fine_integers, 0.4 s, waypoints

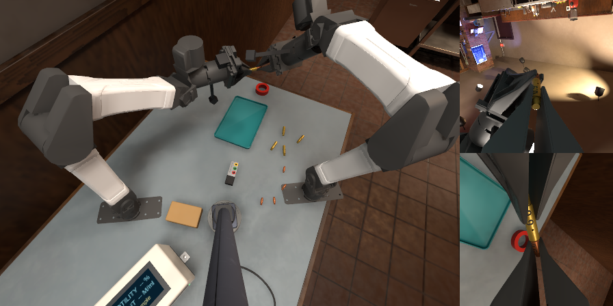R 406 -149 229, 60 29 -74, 71 23 66, 7. L 396 -111 226, 33 -94 -4, 90 30 33, 8. Camera -96 -6 626, 47 -5 -88, -10 -99 0
40558,-14943,22907,15215,21707,8879,667,39615,-11141,22564,11719,11724,-6950,845

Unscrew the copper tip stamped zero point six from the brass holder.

40474,-14887,22988,13732,19686,11183,0,39533,-11047,22718,6285,16834,-13502,0
